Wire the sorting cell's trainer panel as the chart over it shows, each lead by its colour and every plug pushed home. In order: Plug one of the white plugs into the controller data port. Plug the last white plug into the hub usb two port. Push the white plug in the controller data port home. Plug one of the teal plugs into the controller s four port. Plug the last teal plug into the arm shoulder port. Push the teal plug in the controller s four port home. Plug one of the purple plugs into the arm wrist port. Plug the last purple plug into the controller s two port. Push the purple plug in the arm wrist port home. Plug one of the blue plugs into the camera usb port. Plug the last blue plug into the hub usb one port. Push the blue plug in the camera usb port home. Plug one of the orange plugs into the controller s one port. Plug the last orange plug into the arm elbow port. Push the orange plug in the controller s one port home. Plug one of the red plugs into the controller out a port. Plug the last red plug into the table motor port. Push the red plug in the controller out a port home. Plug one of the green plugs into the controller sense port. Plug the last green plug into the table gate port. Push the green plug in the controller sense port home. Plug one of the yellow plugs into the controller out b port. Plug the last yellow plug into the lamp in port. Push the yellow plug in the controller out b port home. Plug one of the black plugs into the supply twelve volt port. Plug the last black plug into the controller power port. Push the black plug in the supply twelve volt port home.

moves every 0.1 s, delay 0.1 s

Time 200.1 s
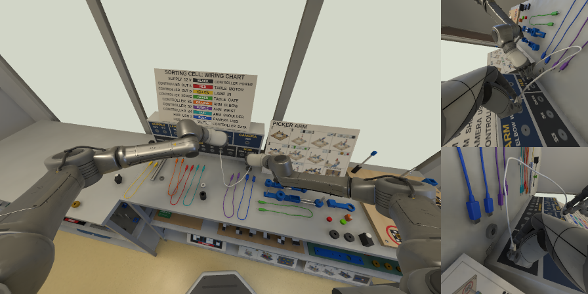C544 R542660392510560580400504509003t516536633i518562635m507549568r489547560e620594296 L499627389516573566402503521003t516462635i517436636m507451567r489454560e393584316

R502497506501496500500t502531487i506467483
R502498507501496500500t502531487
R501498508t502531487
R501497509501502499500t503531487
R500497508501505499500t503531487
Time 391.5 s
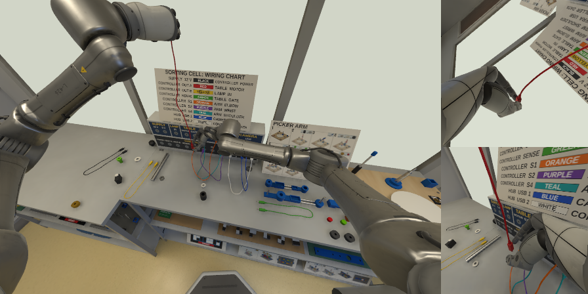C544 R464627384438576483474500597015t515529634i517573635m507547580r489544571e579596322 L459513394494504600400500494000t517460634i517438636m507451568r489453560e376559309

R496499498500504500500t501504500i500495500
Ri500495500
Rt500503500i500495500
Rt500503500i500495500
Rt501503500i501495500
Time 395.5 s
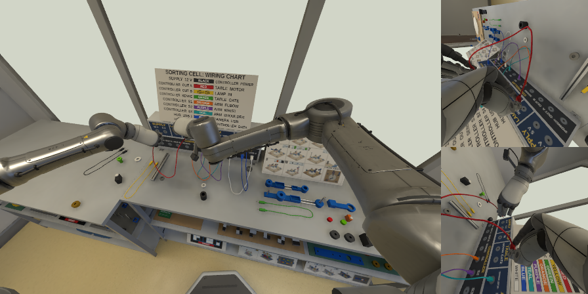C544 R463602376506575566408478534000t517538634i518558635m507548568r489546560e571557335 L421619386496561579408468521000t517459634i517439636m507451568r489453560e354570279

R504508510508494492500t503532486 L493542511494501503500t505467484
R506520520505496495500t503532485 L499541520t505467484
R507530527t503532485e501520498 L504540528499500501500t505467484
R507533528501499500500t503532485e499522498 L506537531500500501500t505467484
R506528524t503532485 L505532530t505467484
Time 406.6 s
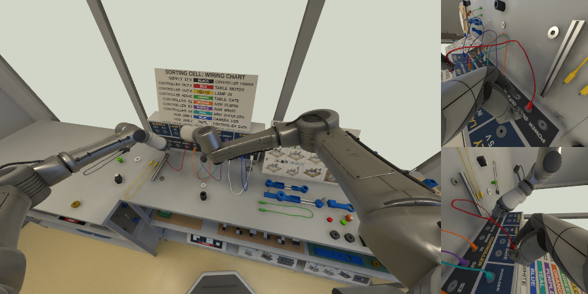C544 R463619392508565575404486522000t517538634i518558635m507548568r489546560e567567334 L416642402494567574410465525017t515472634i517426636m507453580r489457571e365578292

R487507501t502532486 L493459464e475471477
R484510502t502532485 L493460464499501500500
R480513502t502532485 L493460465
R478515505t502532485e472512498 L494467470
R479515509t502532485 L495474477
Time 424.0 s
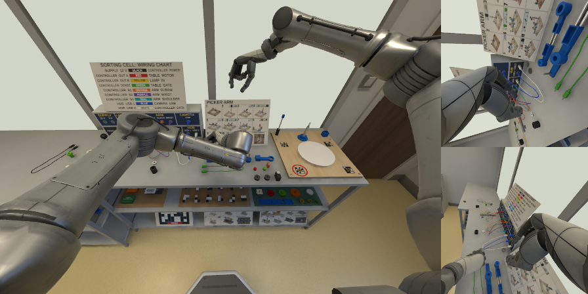C544 R516560399474595483419488558017t515527634i517574635m507547580r489543571e599524322 L479633379424565497504500400012t515469634i517430635m506453581r489457571e440567331

R508499500496501502500 L499541499e511522495
R509499500496501501500 L499541499
R508498500496500501500 L499539498
R507498499496500501500 L499536498
R505498498497501501500 L499529498
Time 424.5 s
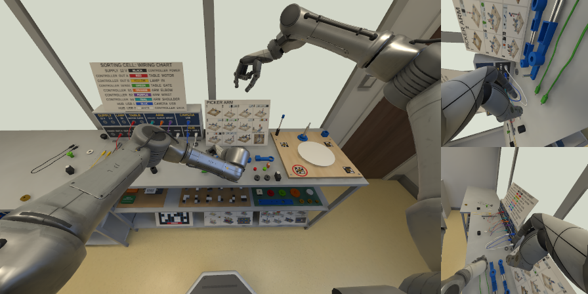C544 R520559399471593477420490560017t515527634i517574635m507547580r489543571e600526322 L479653379424565496504499400012t515469634i517430635m506453581r489457571e444576329

R504499498 L499519498
R502499498499500500500 L499509499
hold
L499500499
R498499499
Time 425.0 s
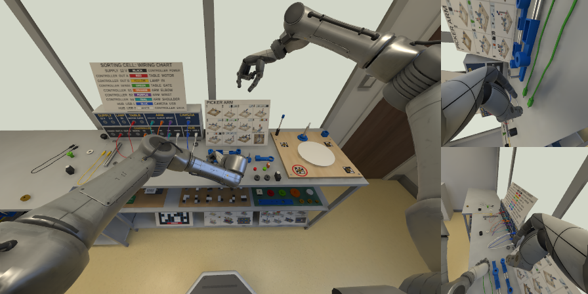C544 R522559399470592474421491561017t515527634i517574635m507547580r489543571e600526322 L479662379424565497504499400012t515469634i517430635m506453581r489457571e446583326

hold
hold
R498499498
R496499498 L498499499
hold
hold
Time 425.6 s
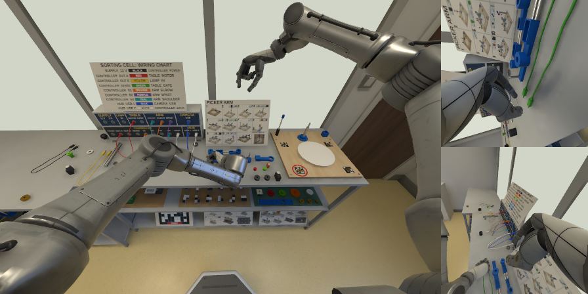C544 R522559400470592474421491561017t515527634i517574635m507547580r489543571e599526322 L479662379424565497504500400012t515469634i517430635m506453581r489457571e446583326

hold
hold
L496503498
L494508498501499500500e501504498
L492513498e502508497
R498498498 L492515498500499500500e503510496
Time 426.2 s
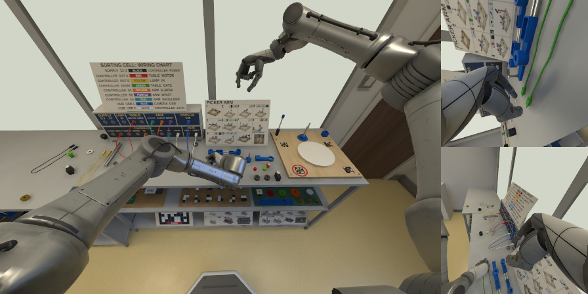C544 R522559400470592474421491560017t515527634i517574635m507547580r489543571e599526322 L478664378424565497504500400012t515469634i517430635m506453581r489457571e445584326

L493515497500499500500
L496513498
L498509498
L498506499
hold
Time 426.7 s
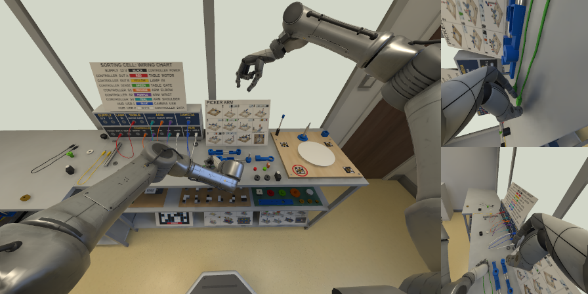C544 R522559399470592474421491560017t515527634i517574635m507547580r489543571e599526322 L476671378424565496505500400012t515469634i517430635m506453581r489457571e446589324

hold
Lt500498500i499501500
Lt501495500i500504500
hold
Lt501494500i501505500
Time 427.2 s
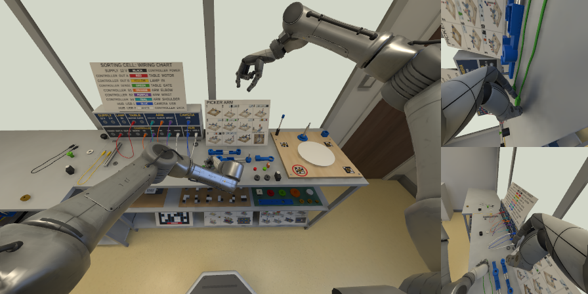C544 R522559400470592474421491560017t515527634i517574635m507547580r489543571e599526322 L476672378424565496505500400009t516467635i516433636m506453581r489457571e446589324

L498501498t501494500i501505500
Lt501494500i501505500
Lt501494500i501506500
Lt501493499i501507499
Lt501492499i501508499
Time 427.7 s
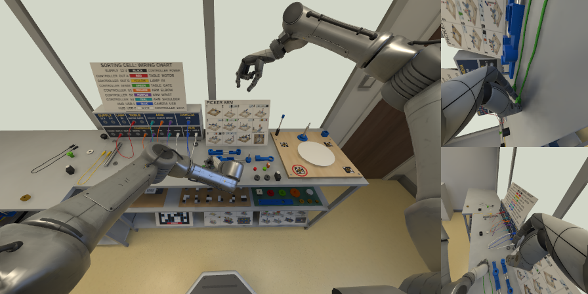C544 R522559400470592474421491560017t515527634i517574635m507547580r489543571e599526323 L475671379424565496505501400002t516463635i517437636m506453581r489457571e446589324

Lt501495499i501505499
Lt502484495i503514495m500500498r500500499
Lt503472488i505526488m501500496r500500497
Lt505464482i507535481
Lt504466483m500500497r500500497
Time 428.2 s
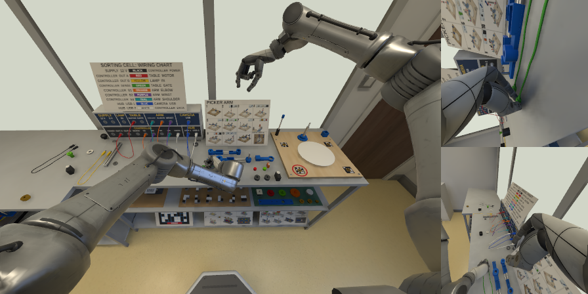C544 R522559400470592474421491560017t515527634i517574635m507547580r489543571e599526323 L475671379424565496505501400000t517460635i517439636m507453578r489457569e446589324

Lt504465484m500500497r500500497
Lt504466484m500500497r500500497
Lt504466484m500500497r500500497
L499501498t504466484m500500497r500499497
L499495498t504466484m500500497r500499497
L500487499t504466484m500500497r500499497
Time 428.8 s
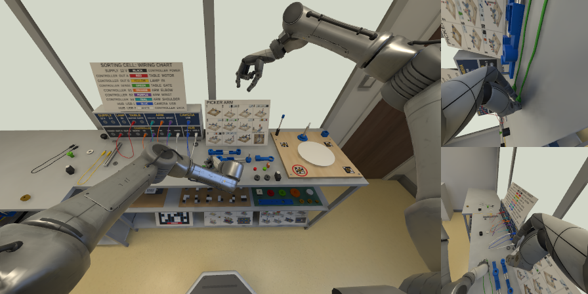C544 R522559400470592474421491560017t515527634i517574635m507547580r489543571e599526322 L475671378424565496505500400000t517460634i517439636m507452572r489456564e446588324

L502474500t503469486i506531484m500500497
L506465500500501501500t502477491i504524490m500500497r500499498e498478508
L514459500500502502500t501482493i503519492m500499497r500499498e508475509
L523457500501503503500t502478492i503523490r500499499
L532458500501505504500t503475490i504526488r500499499
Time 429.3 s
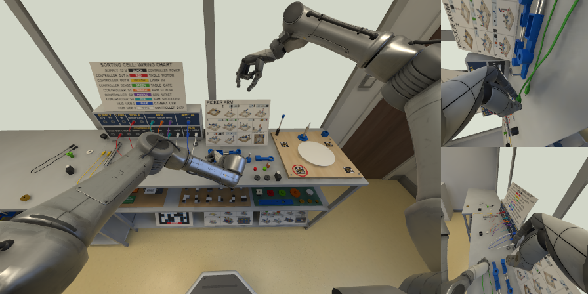C544 R522559399470592474421491560017t515527634i517574635m507547580r489543571e600526322 L478658379424565498504501400000t517460635i518439636m507452568r489455561e445580328

L536459501502505506500t503471488i505529486
L538459500502506506500t503473489i504527487
L536458500502506506500t502481493i503519492r500499500e533477499
R500499498499500501500 L529456500502506506500t501483494i502517493
R501500498498501501500 L521453500502506506500t502483494
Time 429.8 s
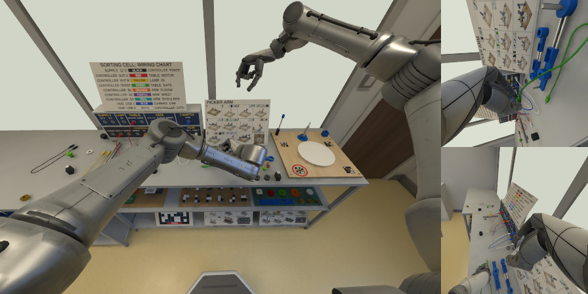C544 R522559399470592474421491560017t515527634i517574635m507547580r489543571e599526322 L496637380418557507494503400000t517460635i518439636m507451567r489453560e458569329

R503500499497501501500 L507451499502507506500t502481493i504520492
R505500499496501502500 L496448500502508506500t501483494i503518493e492461506
R506500499495501502500 L489447500502508507500t502480493i503521491e492446505
R506500499494502502500 L488445500503507507500t502476491i502525489e498435500
R507500498494502503500 L487445499503507507500t503473489i505527487e495440497
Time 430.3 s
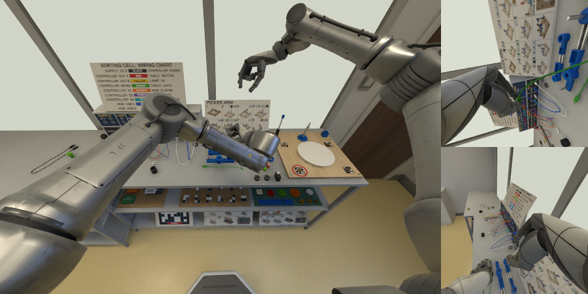C544 R524560399466589469422492562017t515527634i517574635m507547580r489543571e600528322 L500611381415548521479506402000t517460635i517439636m507451567r489453560e459549330

R507500498494501503500 L487444499502507507500t504470487i506530485e492444494
R507500499494501502500 L486445500502507507500t504467485i505533483e496438488
R506500499495502502500 L486445500502506507500t504466484i506534482e497437483
R506500498495502502500 L486445499502506506500t504469486i506531484e491449484
R507500498494501502500 L487444499502507506500t504466484i507534482e483459486
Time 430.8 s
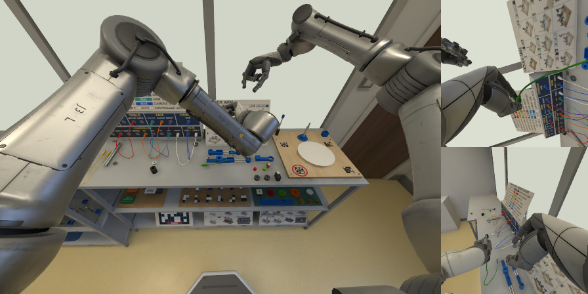C544 R528560399461583461424496565017t515527634i517574635m507547580r489543571e599529323 L494582382413535535465507406000t517460635i517440636m507451567r489453560e456516326

R506501499494501502500 L486445500502507507500t504469486i506531484e480463486
R503503499495502502500 L485445501502507507500t502477491i504524490e479465484
R496508498496502502500 L485446501502507506500t502483494i503517493e478467483
R486513497496501502500 L485445502502506506500t502483494e477470482
R473521496 L484445504502506506500t502483494e476473482
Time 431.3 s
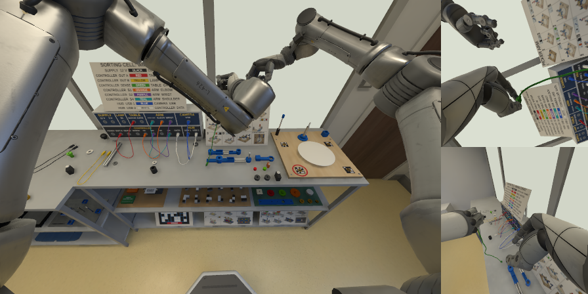C544 R530561399457578454426499568017t515527634i517574635m507547580r489543571e599532323 L488553383415524548452506412000t517460635i519439636m507451567r489453560e445494317

R463528495e486512509 L484446506502506505500t502482493i503520492e472480485
R458532495e485513508 L483446507502505504500t503478492i504523490
R457532495e482516511 L482446507502505504500t503475490i504526488
R457532494e481518510 L483446507502505505500t504472488i505529486
R458533494e478517511 L483446507502506505500t504469486i506532484
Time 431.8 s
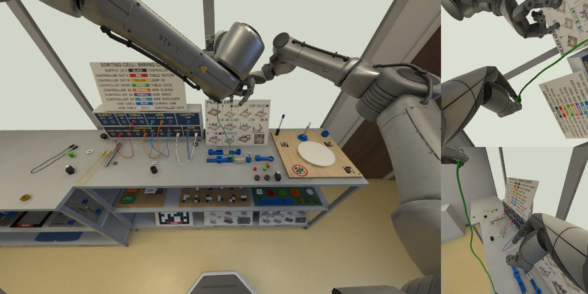C544 R513576398456576452426500567017t515527634i517574635m507547580r489543571e594538327 L480525387419514556443504418000t517460635i517439636m507451567r489453560e431482307

R458532494e476517511 L483446506502506505500t504466484i507535482
R458532494e474517511 L483446506503506505500t504466484i507534482
R459531495 L484449507503505505500t505466484
R463529495 L485453506502505504500t505465484
R471522496 L488463504501504503500t505465484
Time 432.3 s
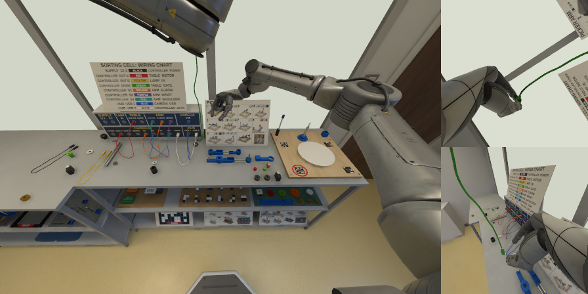C544 R489594396456576452426500567017t515527634i517574635m507547580r489543571e581547333 L472495392424504565435501424000t517460635i517440636m507451567r489453560e418473296

R481513497 L492476502501503502500t505465484
R491506498 L497487500t505466484
Lt503473489i505528487
Lt502481493i503520492
Lt502483494i503517493
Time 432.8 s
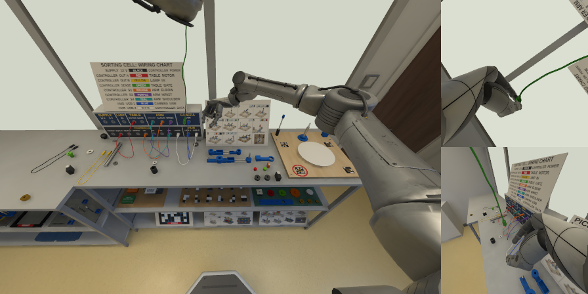C544 R483600395456576453426500568017t515527634i517574635m507547580r489543571e577550334 L469486394427502568432500426000t517460635i518439636m507451567r489453560e415472294

Lt502483494i503518493
Lt502483494
Lt502483494
Lt502483494
Lt502483494
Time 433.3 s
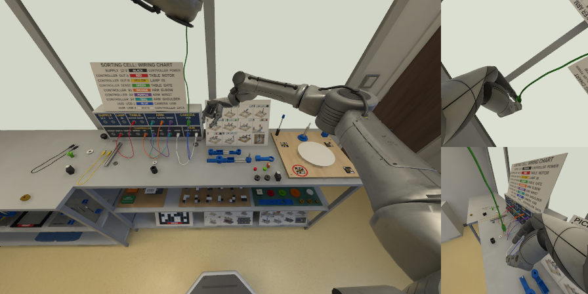C544 R483600395456576453426500568017t515527634i517574635m507547580r489543571e577550334 L469486394426502568432500426000t517460635i517439636m507451567r489453560e415472294

Lt502483494
L500499498t502483494
Lt502483494
Lt502483494
Lt502483494
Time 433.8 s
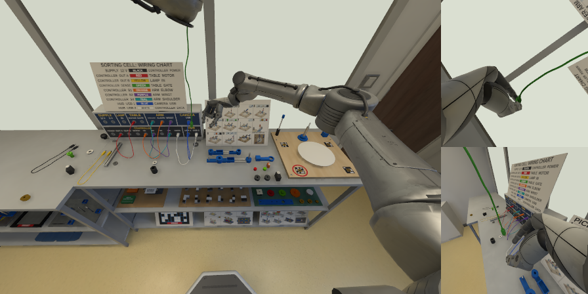C544 R483600395456576453426500568017t515527634i517574635m507547580r489543571e577550334 L469486394426502568432500426000t517461635i517439636m507451567r489453560e415472294

Lt502483494
Lt502483494
Lt502483494
Lt502483494
Lt502483494
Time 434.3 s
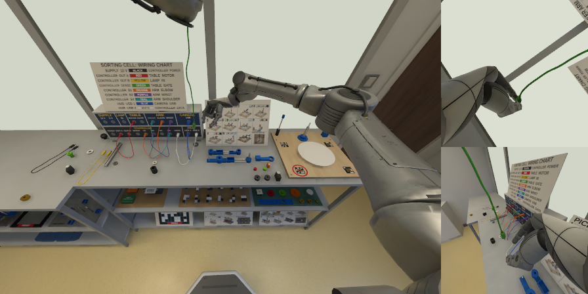C544 R483600395456576453426500568017t515527634i517574635m507547580r489543571e577550334 L469486394426502568432500426000t517461635i517439636m507451567r489453560e415472294

Lt501483494
Lt501483494
Lt501483494
Lt501483494
Lt501483494
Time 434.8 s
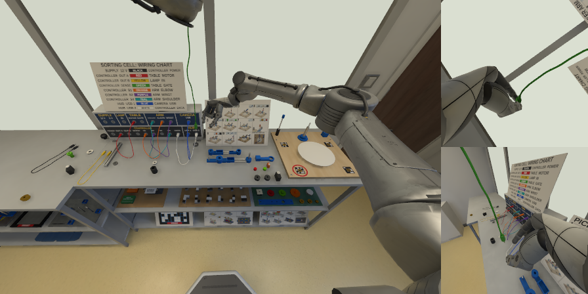C544 R483600395456576453426500568017t515527634i517574635m507547580r489543571e577550334 L469486394426502568432500426000t517461635i517439636m507451567r489453560e415472294

Lt501483494
Lt501483494
Lt501483494
Lt501483494
Lt501483494
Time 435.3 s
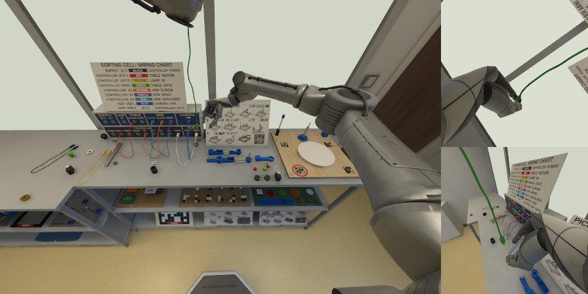C544 R483600395456576453426500568017t515527634i517574635m507547580r489543571e577550334 L469486394426502568432500426000t517461635i517439636m507451567r489453560e415472294

R499499498 Lt501483494
R496500497500498500500 Lt501483494
R491501496500496500500 Lt501483494
R485502495500495499500 Lt501483495
R484502495500495499500 Lt501483495
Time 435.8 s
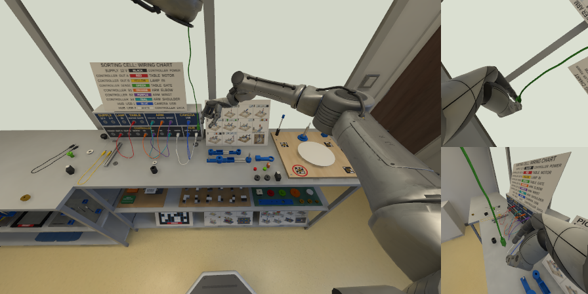C544 R481600395457576451425500566017t515527634i517574635m507547580r489543571e575551334 L469486394426502568432500426000t517461635i517439636m507451567r489453560e415472294

R487501495500495500500 Lt501483494
R492500496 Lt501483494
R497499497501499500500e492498501 Lt501483494
Re494498501 Lt501483494
Lt501483494
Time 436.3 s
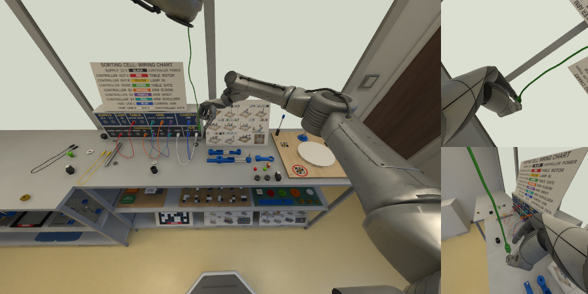C544 R476602393461576449420500561017t515527634i517574635m507547580r489543571e569552335 L469487394426502568432500426000t517461635i517439636m507451567r489453560e415472294

L500500498t501483494
Lt501483494
Lt501483494
Lt501483494
Lt501483494
